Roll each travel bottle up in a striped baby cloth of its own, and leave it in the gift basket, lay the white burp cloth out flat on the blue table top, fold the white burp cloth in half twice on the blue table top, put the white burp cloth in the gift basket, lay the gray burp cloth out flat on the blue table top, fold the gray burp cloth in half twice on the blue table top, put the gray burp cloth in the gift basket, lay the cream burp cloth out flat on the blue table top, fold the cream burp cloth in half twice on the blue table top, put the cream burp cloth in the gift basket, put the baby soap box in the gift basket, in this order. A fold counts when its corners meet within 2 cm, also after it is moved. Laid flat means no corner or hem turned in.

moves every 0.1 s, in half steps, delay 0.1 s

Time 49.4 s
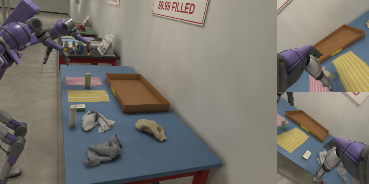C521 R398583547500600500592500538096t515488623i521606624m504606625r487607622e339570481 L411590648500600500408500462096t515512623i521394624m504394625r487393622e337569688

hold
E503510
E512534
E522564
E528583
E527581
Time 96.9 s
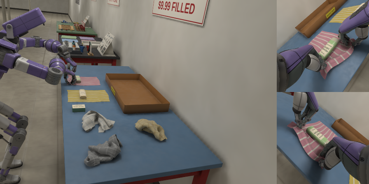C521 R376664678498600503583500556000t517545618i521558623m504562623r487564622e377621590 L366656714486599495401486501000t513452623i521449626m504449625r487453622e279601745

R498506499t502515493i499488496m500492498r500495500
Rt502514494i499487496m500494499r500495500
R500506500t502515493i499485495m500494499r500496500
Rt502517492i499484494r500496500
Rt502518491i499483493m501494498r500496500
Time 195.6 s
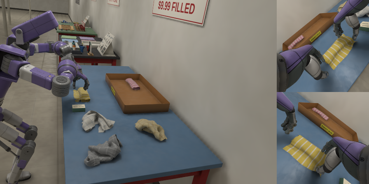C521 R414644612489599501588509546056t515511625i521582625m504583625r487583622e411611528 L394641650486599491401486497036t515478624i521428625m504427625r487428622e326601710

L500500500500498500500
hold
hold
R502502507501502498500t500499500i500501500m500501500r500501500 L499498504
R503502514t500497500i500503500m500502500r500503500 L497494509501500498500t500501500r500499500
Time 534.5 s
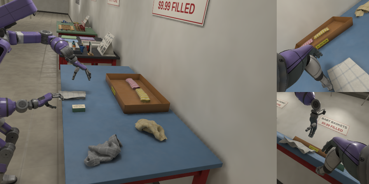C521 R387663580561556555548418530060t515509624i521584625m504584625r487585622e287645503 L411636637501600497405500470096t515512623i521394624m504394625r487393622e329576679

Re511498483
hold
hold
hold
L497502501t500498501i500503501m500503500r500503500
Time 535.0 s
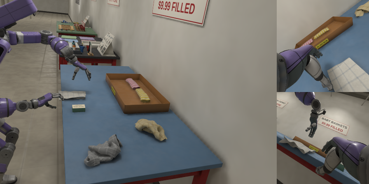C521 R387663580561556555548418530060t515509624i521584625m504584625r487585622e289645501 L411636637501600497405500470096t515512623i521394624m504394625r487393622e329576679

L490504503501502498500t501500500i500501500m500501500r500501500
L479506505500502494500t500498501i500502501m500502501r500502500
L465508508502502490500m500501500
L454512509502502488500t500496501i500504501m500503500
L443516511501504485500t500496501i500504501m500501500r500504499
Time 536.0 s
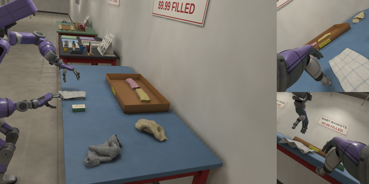C521 R387663580561556555548418530060t515509624i521584625m504584625r487585622e289645500 L387643641527596499407526476083t515502624i521405626m504403625r488405621e304585693

L441524504503506474500t500495500i500504500m500505500r500505500
L446524501504506472500t500494500i500504500m500505500r500505500
L454522498504506472500i500503500m500505500
L458522497504506472500t500496500i500504500m500505500r500503500
L463522497504506472500t500498500i501500500m500501500
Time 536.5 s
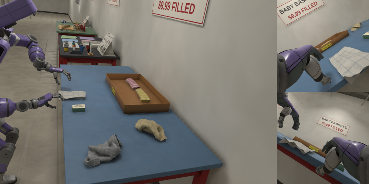C521 R387663580561556555548418530060t515509624i521584625m504584625r487585622e289645500 L374649642550586500415549482069t515495624i521410626m504411625r488411621e287594695

L465522498502506471500t500493500i500503500m500501500r500503500e470522495
L468524499502506471500t500498500i500503500m500503500
L471528498504506472500t500496500i500502500m500502500
L472532496503504474500t500501500m500502500
L474534495503504474500t500498500i500501500r500501500
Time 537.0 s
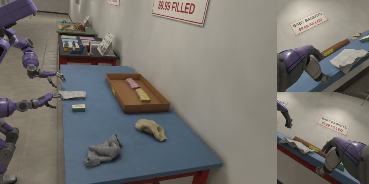C521 R387663580561556555548418530060t515509624i521584625m504584625r487585622e289645501 L367656641570571500429570487062t515490624i521413626m504414625r488414621e281601693

L478534496503504474500t500492500i500504500m500502500
L484532498504504478500t500499500i500499500m500501500
L488526498502502484500t500503500i500501500
L492520499502502490500
L496510499500500494500
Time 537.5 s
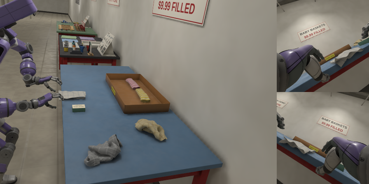C521 R387663580561556555548418530060t515509624i521584625m504584625r487585622e289645501 L363663640582557499443582491060t515490624i521415626m504415625r488415621e282609690

hold
L500500500500500500500
hold
L503500499
R498502506500498500500 L504502495500502500500
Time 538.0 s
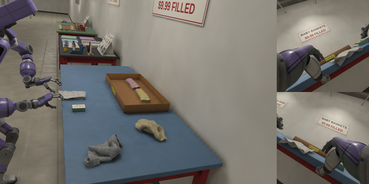C521 R387663580561556555548418530060t515509624i521584625m504584625r487585622e289645501 L363663640582557499443582491060t515491624i521415626m504415625r488415621e282609690

R496502511 L505504491
R495502519499496502500 L509506488498504499500
R495504526501494503500 L513506483498506499500
R496504533502492501500 L516508478498508499500
R495504537502492501500 L520508475498508499500e526510493
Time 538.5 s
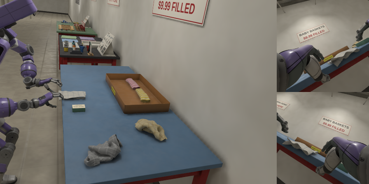C521 R386664585558557558548418532060t515509624i521584625m504584625r487585622e291646502 L365664636582556495443582492060t515491624i521415626m504415625r488415621e285612689

R494504538 L522508474
R496506539 L524508475499504502500t500499500
R496504541500498500500 L523506472t500499500m500501500
R496502541i500499500m500499500r500499500 L524504475m499500500r500501500
R496504541 L526504471i500501500m500501500
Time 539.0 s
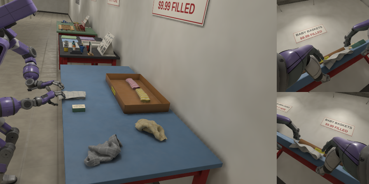C521 R385665597557557560547418533060t515509624i521584625m504584625r487585622e293649508 L372666629582557492443582494060t515490624i521415626m504415625r488415621e291615686

R499502538t500501500m500500501 L526504476m500502500r500502500
R505500534m500499500r500499500 L527502480t500495500i500502500r500501500
R509500527i500499500m499500500r500499500 L526500488t500499500r500501500
R510498519t501506500i500496500m500498499r500499500 L521496495t500495500i500502500m500502500
R509496510t500503500i500497500m500497500r500497500 L513492499t500499500i500502500m500502500r500503500e513494500
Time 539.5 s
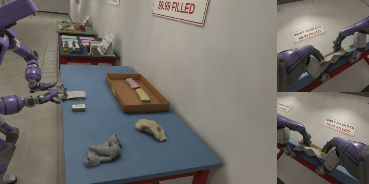C521 R386665604557557560547418533054t515513624i521581625m504583625r487583622e295651515 L379666625582557492443582494053t515486624i521418626m504418625r488417621e296618683

R503494503t500504500i500498500m500498500 L504490501t500496500r500506500
R498492499t500501500i500498500 L497488501t500499500i500502500m500502500r500502500
R495492496t500502500r500498500 L494490500t500497500r500505500
R497490497t500507500i500495500m500498500r500496500 L496488499t500492499i500505499m500503499r500504500
R497490497t500502500i500497500m500496500 L498490499t500501500i500501500m500501500r500502500
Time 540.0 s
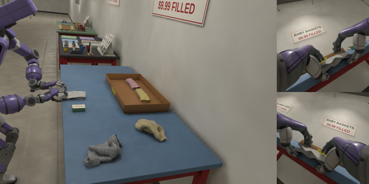C521 R386662604557557560547418533046t515518624i521577625m504580625r487578622e295651515 L378663625582557492443582494044t515480624i521422625m504421625r488424622e296617684

R496492499t500503500i500498500m500498500r500495500 L498490499t500496500i500504500m500502500r500504500
R498494499i500499500m500499500r500498500 L496490500t500501500i500502500r500501500
R498492499t500503500i500496500m500495500r500496500 L497490501t500497500i500505500m500505500r500503500
R501492498 L500492500m500505500
R501494498t500504500i500496500m500495500r500496500 L500492500t500496500i500505500m500505500r500503500
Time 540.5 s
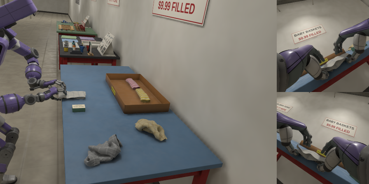C521 R385661604557557560547418533038t515520624i521573625m504574625r488573622e295651514 L378661625582557492443582494037t515479624i521427625m504426625r488427622e295616685

R502492501t499500500i500501500m500501500r500496500 L500492500t500499500i500501500m499500500r500505500
R502492501t500505499i500498500m500499500r500496500 L501490503t500494499i500503499m500501499r500505500
R504494501t500501500m500498500r500498500 L503492503t500497500i500503500m500504500r500502500
R504496501t500504500i500496500m500495500r500498500 L506494502t500497500m500502500r500502500
R506496502t500498500i500496500m500495500 L506496502t500501501i500500501
